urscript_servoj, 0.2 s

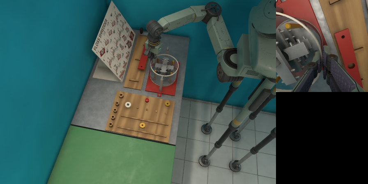R joints 72 104 -80 114 -72 94 -24, 644 -95 906, -2 1 -100, 93 -38 -2, 2. Torso joints 610. Base. Camera 534 832 2009, 11 -52 -84, -98 -21 0
servoj([1.2596, 1.8104, -1.3913, 1.9917, -1.2594, 1.6370, -0.4187])
rq_move(250)
set_torso([0.610])
set_base([0.000, 0.000, 0.0000])

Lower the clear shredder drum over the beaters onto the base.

servoj([1.2600, 1.8097, -1.3927, 1.9930, -1.2609, 1.6356, -0.4182])
rq_move(219)
